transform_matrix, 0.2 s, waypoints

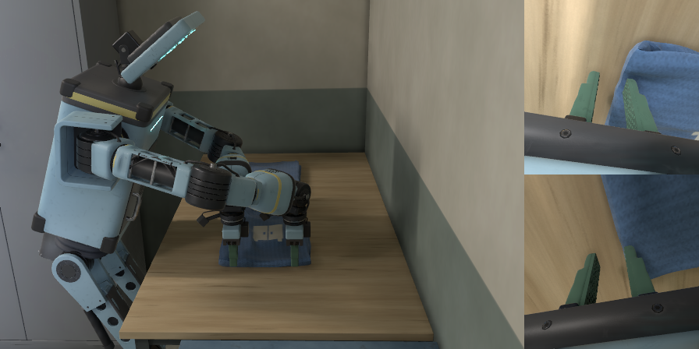R 549 -173 39, 0 4 -100, 2 100 4, 30. L 374 -174 41, -1 2 -100, -1 100 2, 29. Base. Camera 529 -1630 831, -4 94 -34, 100 3 -3
right matrix: -1.000 0.016 -0.001 0.549 0.015 0.999 0.039 -0.173 0.001 0.039 -0.999 0.039; gripper: 0.030
left matrix: -1.000 -0.006 -0.011 0.374 -0.006 1.000 0.025 -0.174 0.011 0.025 -1.000 0.041; gripper: 0.029
base: 0.000 0.000 0.000

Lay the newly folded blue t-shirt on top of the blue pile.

right matrix: -1.000 0.016 -0.009 0.549 0.016 1.000 0.022 -0.172 0.010 0.022 -1.000 0.059
left matrix: -1.000 -0.006 -0.011 0.375 -0.006 1.000 0.007 -0.173 0.011 0.007 -1.000 0.061; gripper: 0.032
